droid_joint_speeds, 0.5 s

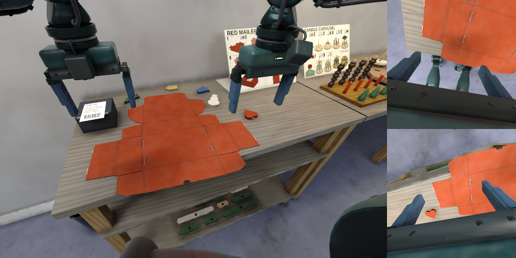R joints -24 134 39 110 -51 82 -138, 390 -256 208, 0 0 -100, 0 100 0, 110. L joints 120 23 -99 86 -63 95 -119, 464 79 215, 0 0 -100, 0 -100 0, 110. Torso joints 271. Base. Camera 111 -24 408, 74 -21 -64, -28 -96 0

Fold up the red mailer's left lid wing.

[0.00, 0.00, 0.00, 0.00, 0.00, 0.00, 0.00, 0.00, 0.00, 0.00, 0.00, 0.00, 0.00, 0.00, 0.00, 0.00, 0.000, 0.025, -0.064, -0.042]
